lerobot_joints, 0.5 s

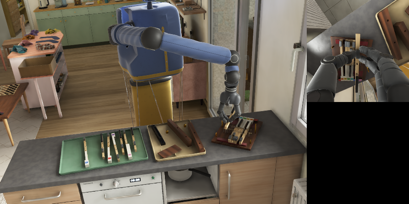R joints 102 -6 -113 76 -72 19 -55, 764 228 173, -4 -4 -100, -67 -74 6, 4, tips 0 -14 176, 15 12 178, -15 13 178. Torso joints 858. Base. Camera 2220 -521 1131, -87 19 -45, 26 96 -8
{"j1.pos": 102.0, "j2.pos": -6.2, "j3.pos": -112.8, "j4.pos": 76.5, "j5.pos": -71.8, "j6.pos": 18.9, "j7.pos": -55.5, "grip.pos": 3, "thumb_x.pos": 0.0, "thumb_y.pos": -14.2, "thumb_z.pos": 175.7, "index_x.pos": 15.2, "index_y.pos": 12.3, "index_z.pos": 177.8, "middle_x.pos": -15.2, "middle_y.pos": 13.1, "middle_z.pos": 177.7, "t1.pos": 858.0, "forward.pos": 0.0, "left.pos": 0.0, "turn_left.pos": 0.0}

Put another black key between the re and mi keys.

{"j1.pos": 97.4, "j2.pos": -15.1, "j3.pos": -114.9, "j4.pos": 63.0, "j5.pos": -71.3, "j6.pos": 19.8, "j7.pos": -55.6, "grip.pos": 0, "thumb_x.pos": 0.0, "thumb_y.pos": 13.8, "thumb_z.pos": 160.6, "index_x.pos": 15.2, "index_y.pos": -9.9, "index_z.pos": 166.5, "middle_x.pos": -15.2, "middle_y.pos": -8.7, "middle_z.pos": 167.1, "t1.pos": 858.1, "forward.pos": 0.1, "left.pos": 0.0, "turn_left.pos": 0.0}
